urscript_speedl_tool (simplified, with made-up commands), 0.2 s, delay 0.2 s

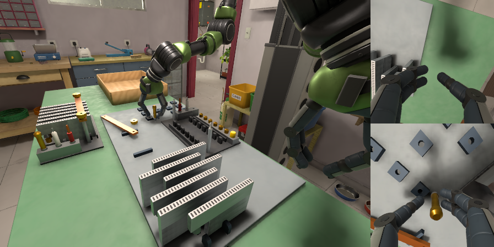R -124 303 645, 0 100 0, 99 0 -13, 28, tips 0 -23 145, 12 22 146, -12 22 147. L 205 170 201, 0 100 0, 66 0 -75, 16, tips 0 17 145, 12 -16 146, -12 -16 146. Base. Camera 348, 1 47 88, 100 -2 0

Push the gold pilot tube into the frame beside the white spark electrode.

right: speedl(in_tool([0.000, 0.000, 0.000, 0.00, 0.00, 0.00]), a=5)
right: rq_move(199)
right: set_thumb([0.000, 0.000, 0.000])
right: set_index([0.000, 0.000, 0.000])
right: set_middle([0.000, 0.000, 0.000])
left: speedl(in_tool([0.000, 0.000, 0.000, 0.00, 0.00, 0.00]), a=5)
left: rq_move(222)
left: set_thumb([0.000, 0.000, 0.000])
left: set_index([0.000, 0.000, 0.000])
left: set_middle([0.000, 0.000, 0.000])
set_base([0.000, 0.000, 0.00])
